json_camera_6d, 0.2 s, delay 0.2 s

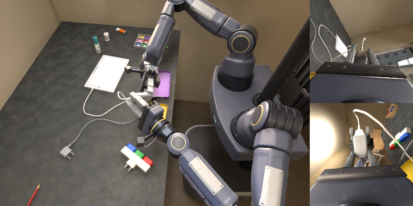R -24 -26 783, 2 68 -73, -29 70 65, 39. L -80 -9 740, -68 -63 38, 28 -69 -67, 37. Camera 1561, 0 -60 -80
{"right": {"position": [-0.024, -0.026, 0.783], "rotation": [-0.957, -0.201, -0.208, -0.288, 0.702, 0.651], "gripper": 0.039}, "left": {"position": [-0.080, -0.009, 0.740], "rotation": [-0.684, 0.346, -0.642, 0.276, -0.692, -0.667], "gripper": 0.037}}

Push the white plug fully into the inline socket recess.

{"right": {"position": [-0.024, -0.026, 0.782], "rotation": [-0.957, -0.201, -0.207, -0.288, 0.703, 0.650], "gripper": 0.000}, "left": {"position": [-0.078, -0.006, 0.737], "rotation": [-0.686, 0.343, -0.641, 0.277, -0.692, -0.666], "gripper": 0.044}}
